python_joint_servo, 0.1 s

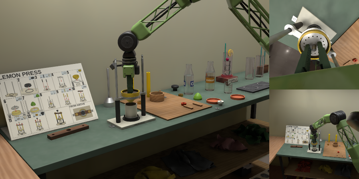R joints -18 36 91 0 53 -1, 856 264 136, 0 0 -100, 33 -95 0, 21. Torso joints 560. Base. Camera 239 1569 536, 40 -88 -25, -91 -41 -3
arm.servo_j([-0.321, 0.631, 1.591, -0.001, 0.921, -0.010])
arm.gripper.move(0.021)
torso.move(0.560)
base.move(0.000, 0.000, 0.000)

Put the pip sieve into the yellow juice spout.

arm.gripper.move(0.025)
